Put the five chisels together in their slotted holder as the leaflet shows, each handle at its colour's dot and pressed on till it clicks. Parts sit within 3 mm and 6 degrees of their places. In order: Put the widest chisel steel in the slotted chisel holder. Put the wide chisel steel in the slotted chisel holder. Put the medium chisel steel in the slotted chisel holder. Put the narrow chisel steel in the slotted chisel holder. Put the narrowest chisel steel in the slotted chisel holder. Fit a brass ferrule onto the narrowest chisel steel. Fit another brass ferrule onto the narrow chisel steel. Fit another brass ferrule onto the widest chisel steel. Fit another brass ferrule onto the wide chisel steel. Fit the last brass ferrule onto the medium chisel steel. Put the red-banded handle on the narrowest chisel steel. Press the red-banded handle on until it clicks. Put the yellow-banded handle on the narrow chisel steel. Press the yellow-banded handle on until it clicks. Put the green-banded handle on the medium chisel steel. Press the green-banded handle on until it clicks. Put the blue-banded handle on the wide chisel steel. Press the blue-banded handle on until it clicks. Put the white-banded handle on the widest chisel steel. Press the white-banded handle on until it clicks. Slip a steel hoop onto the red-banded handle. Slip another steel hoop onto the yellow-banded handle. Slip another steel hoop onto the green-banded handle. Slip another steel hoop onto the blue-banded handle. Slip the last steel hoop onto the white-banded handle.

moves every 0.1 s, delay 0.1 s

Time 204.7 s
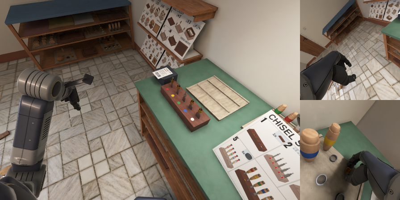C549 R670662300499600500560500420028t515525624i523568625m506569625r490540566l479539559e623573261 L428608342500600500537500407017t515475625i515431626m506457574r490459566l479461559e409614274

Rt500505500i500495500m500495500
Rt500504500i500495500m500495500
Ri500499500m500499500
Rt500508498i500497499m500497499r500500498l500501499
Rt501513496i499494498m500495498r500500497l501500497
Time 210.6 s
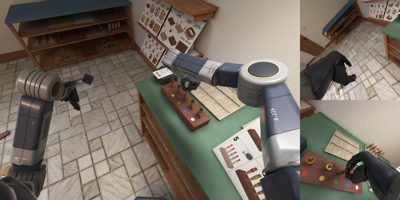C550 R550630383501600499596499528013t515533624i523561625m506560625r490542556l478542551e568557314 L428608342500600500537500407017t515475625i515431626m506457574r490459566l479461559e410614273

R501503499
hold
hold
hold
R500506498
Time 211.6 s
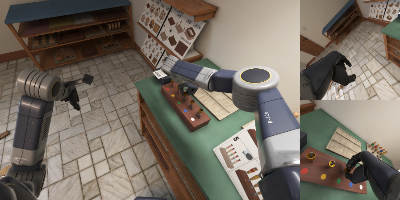C550 R549638382501600499596499528015t515532624i524562625m506561625r490542556l478542551e566562314 L428608342500600500537500407017t515475625i515431626m506457574r490459566l479461559e410614273

Rt500496500i500504500m500505500
R501497498t500495500i500505500m500506500r500500503l500498503
R501487498t500496500r500499504l500499503e500490501
R501477499i500502500r500499507l501498505
R504474498l500499503
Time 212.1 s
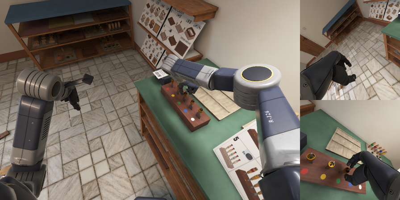C550 R549634382501600500596499528027t515526624i523568625m506568625r490541560l478541554e567560314 L428608342500600500537500407017t515475625i515431626m506457574r490459566l479461559e410614273

R509477496500499500500t500496500i500503500m500504500r500499504
R524485493500498499500t500495500i500505500m500505500r500500502l500500502
R539493489500497499500r500500502
R549499486499497500500e540490486
R552500486499497500500l501500502
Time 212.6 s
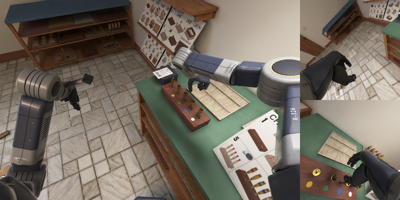C550 R562626379502600500595498531037t515521624i523573625m506573625r490540565l478540558e578553311 L428608342500600500537500407017t515475625i515431626m506457574r490459566l479461559e410614273

R552500486499497500500
R551500486500497500500e536494478
R551500486500497500500l500499501e532493478
R551501486500497500500e530496477
R551501486500497500500e528496475
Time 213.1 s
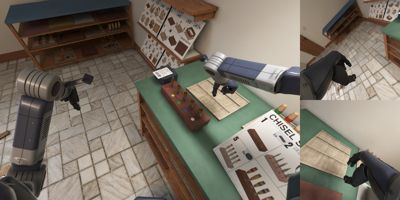C550 R590627372502600499593499537038t515521624i523573625m506573625r490540566l479539560e599549299 L428608342500600500537500407017t515475625i515431626m506457574r490459566l479461559e410614273

R551501485500497500500
R551501486500497500500
R551501487500497500500e520500476
R551501486500497500500e517499478
R551500486500497500500e516501477
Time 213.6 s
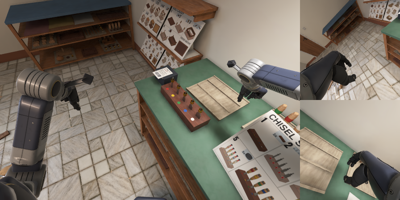C550 R618628364502600498591499542038t515521624i523573625m506573625r490540566l479539560e613547284 L428608342500600500537500407017t515475625i515431626m506457574r490459566l479461559e409614274

R550501486500497500500e514503478
R550501486501498500500e512505480
R550501486501498500500e511507479
R550501486500497500500e509509483
R551502486500497500500e507510485
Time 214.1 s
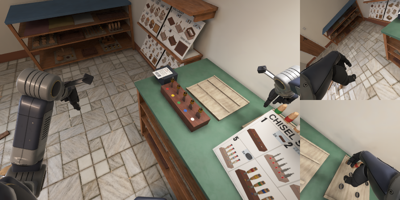C550 R646629357501600499588499547038t515521624i523573625m506573625r490540566l479539560e621549272 L428608342500600500537500407017t515475625i515431626m506457574r490459566l479461559e409614274

R550503486501497501500e506513489
R549503486501497501500e504514491
R547503487501497500500
R536504489
R524504491501499500500
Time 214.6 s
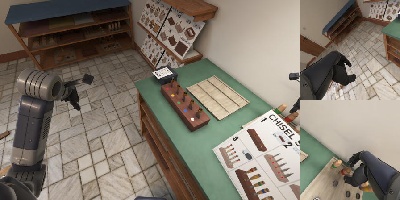C549 R673631350500600499586501551038t515521624i523573625m506573625r490540566l479539560e623556265 L428608342500600500537500407017t515475625i515431626m506457574r490459566l479461559e409614274

R511501496
R503499498500500499500
hold
hold
hold
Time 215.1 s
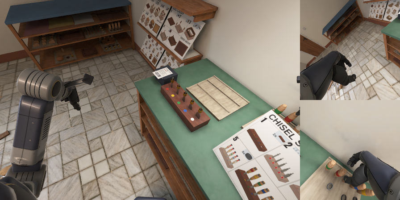C549 R678632349500600500585500552038t515521624i523573625m506573625r490540566l479539560e624560265 L428608342500600500537500407017t515475625i515431626m506457574r490459566l479461559e409614274

hold
R498499499
R497498499
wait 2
R499499499
hold
R499503500
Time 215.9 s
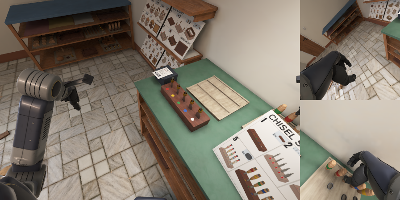C549 R678632349500600500585500552038t515521624i523573625m506573625r490540566l479539560e624559265 L428608342500600500537500407017t515475625i515431626m506457574r490459566l479461559e409614274

R499509500
R499515500
R500519500
R499519500t500505500i500495500m500495500
R499515499e497509507
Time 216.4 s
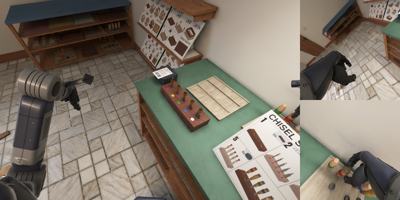C549 R678640349500600500585500552037t515521624i523573625m506573625r490540566l479539560e623564267 L428608342500600500537500407017t515475625i515431626m506457574r490459566l479461559e409614274

R499509499t500505500i500495500m500495500e497504504
R499503498t500504500i500495500m500495500e499503503
R499500499t500504500i500495500m500495500e499501503
Rt500504500i500495500m500495500
Rt500499500i501500500m500495500
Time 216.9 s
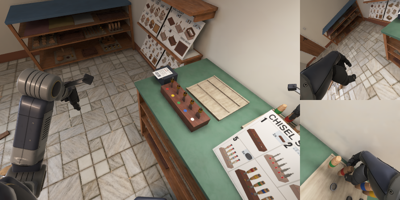C549 R678644349500600500585500552023t515527624i524565626m506565625r490540566l479539560e622566268 L428608342500600500537500407017t515475625i515431626m506457574r490459566l479461559e409614274

Rt500504499i500498499m500499499
Rt501512497i499495498m500497498r500500498l500501498
Rt501515496i499493498m500496498r500500497l501500497
R498493499l501501497
R498482499m499494498r500500497l501501497
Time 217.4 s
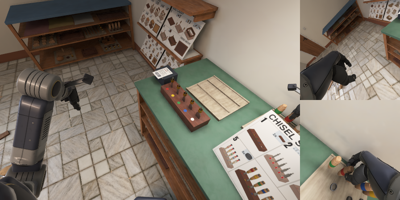C550 R678643349500600500585500552020t515529624i524564625m507564625r490540564l479539558e622566268 L428608342500600500537500407017t515475625i515431626m506457574r490459566l479461559e409614274

R497475499500499500500r500500497
R493475500i498492498r500500497l500500498
R482480503500497500500t501513496r500500497l500500498
R466485507500494500500t501514496l500500498e503482494
R455487510499492501500m500493497r500501497l500501498e501482497
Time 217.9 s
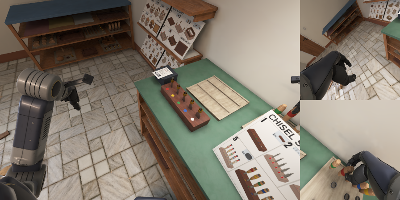C549 R672633351500600500583500555020t515529624i524564625m505563625r490540559l479540554e624559265 L428608342500600500537500407017t515475625i515431626m506457574r490459566l479461559e409614274

R450487512499491501500l500501498e500485501
R449488513499491501500t501516495i499491497m500492497e498486504
R450489514499491501500t501517495r499501499l500501499e496487509
R450489515499491501500e495490511
R450488517500491501500r499501499e494490513
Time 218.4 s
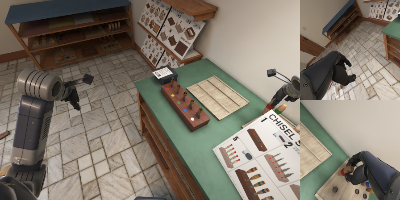C549 R645626358499600498573502568019t515529624i524564625m505563625r490542557l478542551e623550265 L428608342500600500537500407017t515475625i515431626m506457574r490459566l479461559e409614274

R450488517500491500500r500501499
R451489516500491500500
R451489517500491501500
R451488518500492501500e488494522
R451488519500492501500e486492523
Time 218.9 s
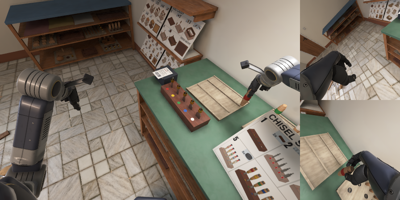C549 R619621368499600498560502580019t515529624i524564625m505563625r490543556l478542551e620546273 L428608342500600500537500407017t515475625i515431626m506457574r490459566l479461559e409614274

R452489519500491500500e485496524
R452489520500491500500e484499524
R453488520500492501500e482500525
R453488520500492501500e480500525
R453489521501491500500e478499525
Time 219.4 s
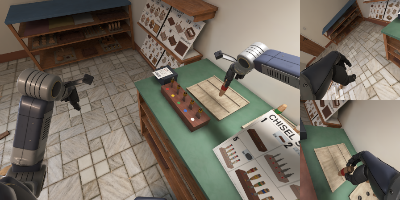C550 R592615380499600497547503588019t515529624i524564625m505563625r490543556l478542551e612543285 L428608342500600500537500407017t515475625i515431626m506457574r490459566l479461559e410614273

R453489522501492500500
R453489522501492500500
R453491522501492500500
R454491523501492500500e467502525
R454491523501492500500
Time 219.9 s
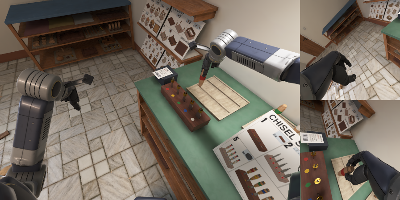C550 R567610393499600498532502595019t515529624i524564625m505563625r490543556l478542551e599545299 L428608342500600500537500407017t515475625i515431626m506457574r490459566l479461559e410614273

R454491524502492500500
R455494524501492500500
R456496523501492500500
R461498520502494500500
R471501514502496499500e465506510
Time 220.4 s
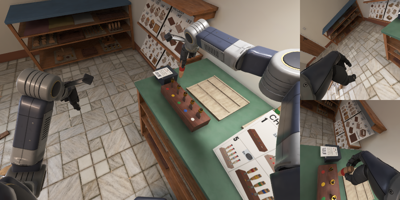C550 R542607407499600499517501598019t515529624i524564625m505563625r490543556l478542551e578548311 L428608342500600500537500407017t515475625i515431626m506457574r490459566l479461559e410614273

R484501508
R495499502501499500500
hold
hold
hold
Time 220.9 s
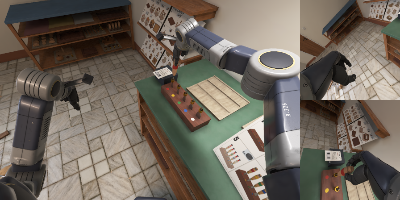C550 R536607410500600500514500599019t515529624i524564625m505563625r490543556l478542551e568550314 L428608342500600500537500407017t515475625i515431626m506457574r490459566l479461559e410614273

hold
hold
R501500498t500517495
hold
hold
hold
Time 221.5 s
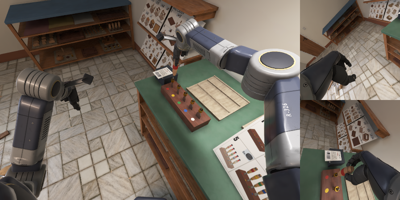C550 R536607410500600500515500599019t514529624i524564625m505563625r490543556l478542551e569550313 L428608342500600500537500407017t515475625i515431626m506457574r490459566l479461559e410614273

hold
R500501498501500501500
R499503498501500502500
R500504498
R500504498
R500504498
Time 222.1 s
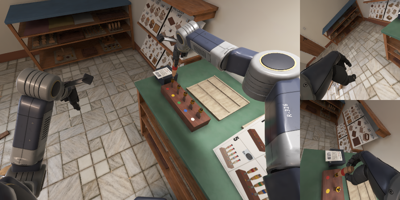C550 R535609410499600501515499599019t514529624i524564625m505563625r490543556l478542551e569551313 L428608342500600500537500407017t515475625i515431626m506457574r490459566l479461559e410614273

R500505498
R500505499
R500504499
R501504498
R501504498
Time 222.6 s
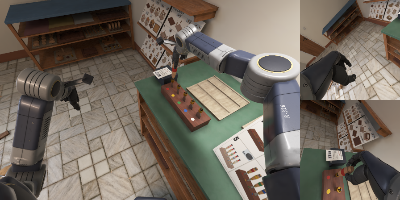C550 R535612410499600501514499599019t514529624i524563625m505563625r490543556l478542551e569552313 L428608342500600500537500407017t515475625i515431626m506457574r490459566l479461559e410614273

hold
R500500498
hold
hold
R501505498
R502511499t501513496i499493498m501494497
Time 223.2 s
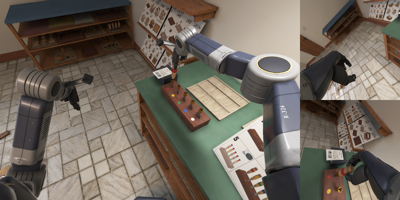C550 R535613410499600501515499599019t514529624i524563625m505563625r490543556l478542551e569553313 L428608342500600500537500407017t515475625i515431626m506457574r490459566l479461559e410614273

R502512499t500504499i500498499m500498499
R501510499t500499500i500501500m500501500
R501506498t500498500i500502500m499502500
Rt500497500i500503500m500503500
Ri500503500m500503500
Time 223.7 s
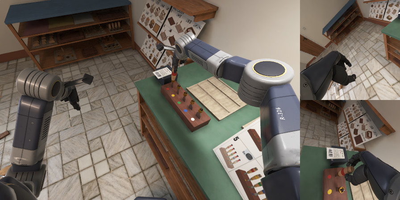C550 R536619410499600501515499599023t514527624i524565625m506565625r490543556l478542551e569556314 L428608342500600500537500407017t515475625i515431626m506457574r490459566l479461559e410614273

R501497499m500503500r500500501
R501489499t501499500m500502500r500497503l500500503
R500480499500500499500t501504500i499497500m501496500r500498510l501497508
R500478498t501512500i499489500m501489500
R500481498499500499500t501507500i500494500m501494500
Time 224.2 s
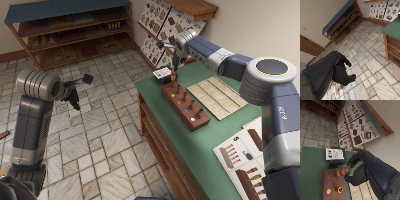C550 R536614411499600501515499599027t514526624i524567625m506568625r490540560l478541555e569554313 L428608342500600500537500407017t515475625i515431626m506457574r490459566l479461559e410614273

R501488498t501505499i500498499m500499499r500500501e494492501
Rt500501500i500498500m500497500r500500501
R501499499t500502501i500497501
Rt500502501
R501503498t500503499i500499499
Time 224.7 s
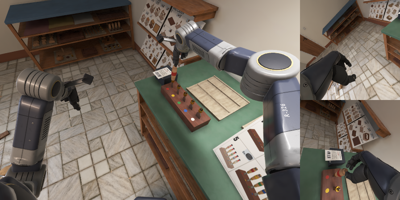C550 R536609411500600500515500599010t515534624i524559625m507559625r490540566l479539559e568551314 L428608342500600500537500407017t515475625i515431626m506457574r490459566l479461559e410614273

R501506498t501510497i499494498m499495498r500500498l500500499
R501507498t500501500i500499500m500499500r500500499l500500501
R501506499l500500501
R501509498t500498500
R501512498t500502499i500499499m500498499r500500498l500501498
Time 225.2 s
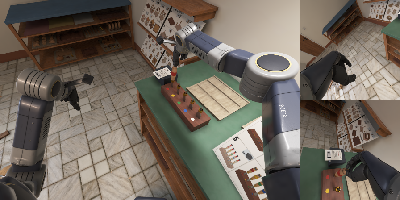C549 R536611411500600500515500599001t516540623i523556625m506556625r490540565l479539560e568552314 L428608342500600500537500407017t515475625i515431626m506457574r490459566l479461559e410614274

R501512499r500500497l501500497
Rl501500497
Rr500500497l501500498
Rl500500498
R500509498r500501498l500501498
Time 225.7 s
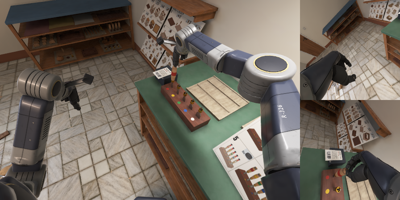C549 R536611412500600501515499599001t516540623i524556624m506556625r490540562l479539556e568553315 L429608343500600500537500407017t515475625i515431626m506457574r490459566l479461559e410614274

R500499498
R502489497i499500500
R508484495t500497501i500504501m500503501r500500501l500500501
R516484490499502501500t499486502i500512502m500513502r500500504l500500502
R529492482498503501500t499480502i501516501m500518501r500499505l500500503
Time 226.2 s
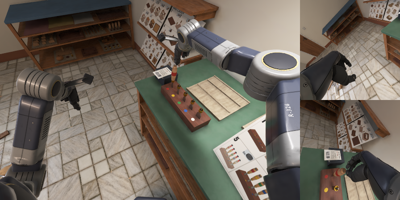C550 R538607409500600500515500599003t516540623i523558625m506557625r490541561l479540555e570550313 L428608342500600500537500407017t515475625i515431626m506457574r490459566l479461559e410614273

R542500476498504502500t499483501i500513500m500514500r500500504e541493486
R549504474498505502500t500491500l500500502e544492481
R549506473497505502500r500500501e540496480
R548506472497505501500l500499501e537498478
R547506472497505501500e533498478
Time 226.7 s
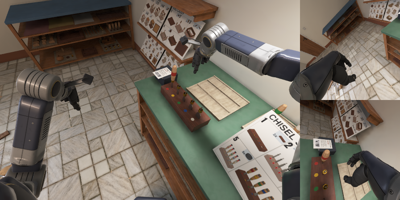C550 R561608397497600496524505597037t515521624i523573625m506573625r490540566l478540559e591546304 L428608342500600500537500407017t515475625i515431626m506457574r490459566l479461559e410614273

R547506472497505501500e531499476
R548506473498506501500l501500501e529499474
R547507473498506500500
R547507472498506500500
R547506472498506500500
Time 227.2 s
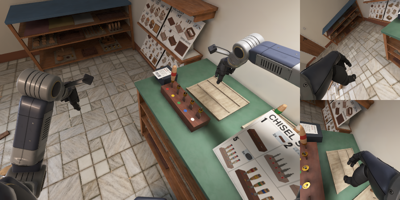C550 R587612382495600492534509594038t515520624i523573625m506573625r490540566l479539560e609545289 L428608342500600500537500407017t515475625i515431626m506457574r490459566l479461559e410614273

R547506472498506500500e519500473
R546507472499506500500e517499473
R546507471499506500500e516502472
R546507471499506499500e514503472
R546507471499506499500e512503473
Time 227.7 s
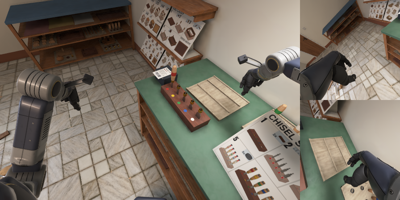C549 R613616366494599491544511589038t515520624i523573625m506573625r490540566l479539560e620546273 L428608342500600500537500407017t515475625i515431626m506457574r490459566l479461559e410614273

R546507471500507499500e511504473
R546507471500507499500e509504475
R546506471500506499500e508506476
R546506471500507499500e506505476
R545507471501507499500e505506478
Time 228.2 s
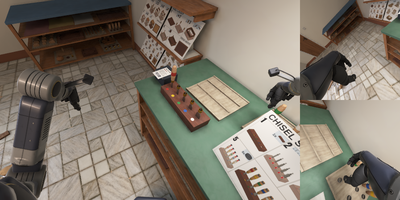C549 R639621350494599491555511583038t515520624i523573625m506573625r490540566l479539560e626548257 L428608342500600500537500407017t515475625i515431626m506457574r490459566l479461559e410615273

R545507471501507498500e504507478
R545506470501507498500e503506479
R544507469501507498500
R544507470501508498500
R545507470502508498500
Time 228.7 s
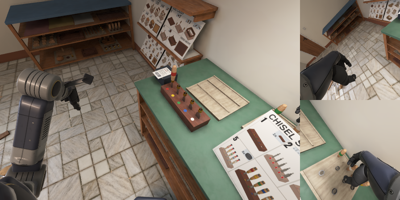C549 R664625334496600493566507574038t515520624i523573625m506573625r490540566l479539560e628551245 L428608342500600500537500407017t515475625i515431626m506457574r490459566l479461559e409614274

R544508469502508498500e501511488
R543507469502508498500e500509490
R543508469503508498500e500511492
R541508470503507498500
R531508475502506498500
